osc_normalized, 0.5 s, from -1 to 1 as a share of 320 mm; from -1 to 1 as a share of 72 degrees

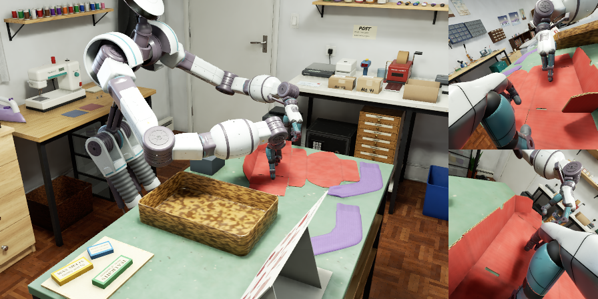R 739 -103 21, 8 3 -100, -10 99 3, 76, tips 21 -11 152, 22 116 156, 8 54 93. L 755 146 53, -4 -25 -97, -63 76 -17, 32, tips 24 -22 137, 24 -94 138, 9 -54 93. Base. Camera 1056 -1731 843, -29 87 -41, 95 32 0

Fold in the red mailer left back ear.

[0.000, 0.000, 0.000, 0.000, 0.000, 0.000, -0.02, 0.000, 0.000, 0.000, 0.000, 0.000, 0.000, 0.000, 0.000, 0.000, 0.159, 0.030, -0.087, 0.114, -0.150, -0.233, 0.47, 0.000, 0.000, 0.000, 0.000, 0.000, 0.000, 0.000, 0.000, 0.000, 0.000, 0.000, 0.000]
